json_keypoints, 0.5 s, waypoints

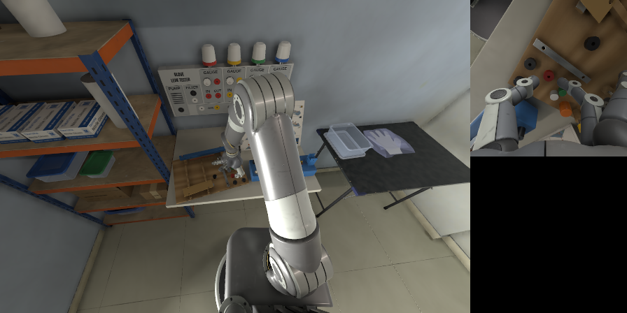R 514 181 894, 0 0 -100, 62 78 0, 34, tips 0 -30 176, 30 125 156, 0 27 178, -30 123 159. Base. Camera 15 158 1683, 61 1 -79, 2 -100 0
{"arm": {"points": [514.4, 181.5, 1013.7, 497.0, 160.2, 893.8, 530.7, 202.5, 893.6], "thumb": [0.0, -30.2, 175.8], "index": [30.3, 124.9, 156.5], "middle": [0.0, 27.2, 178.3], "ring": [-30.3, 122.9, 158.6]}, "base": [0.0, 0.0, 0.000]}

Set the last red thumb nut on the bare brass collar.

{"arm": {"points": [514.3, 181.9, 991.8, 497.2, 160.8, 871.9, 531.0, 202.7, 871.8], "thumb": [0.0, -29.5, 176.1], "index": [30.3, 123.9, 156.8], "middle": [0.0, 26.7, 177.9], "ring": [-30.3, 125.1, 156.8]}}
